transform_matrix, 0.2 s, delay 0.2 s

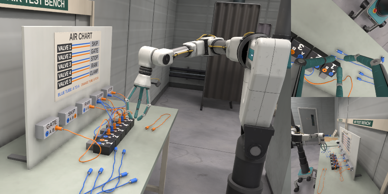R 486 -241 176, 11 15 -98, -15 98 13, 26, tips 0 -19 200, 17 10 200, -16 9 200. Base. Camera 183 948 607, 21 -94 -26, -97 -23 7
matrix: -0.982 -0.152 0.113 0.486 -0.135 0.980 0.146 -0.241 -0.133 0.128 -0.983 0.176; gripper: 0.026; thumb: 0.000 -0.019 0.200; index: 0.017 0.010 0.200; middle: -0.016 0.009 0.200
base: 0.000 0.000 0.000

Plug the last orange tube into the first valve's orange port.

matrix: -0.972 -0.211 0.103 0.473 -0.188 0.962 0.200 -0.354 -0.141 0.175 -0.974 0.148; middle: -0.017 0.010 0.200
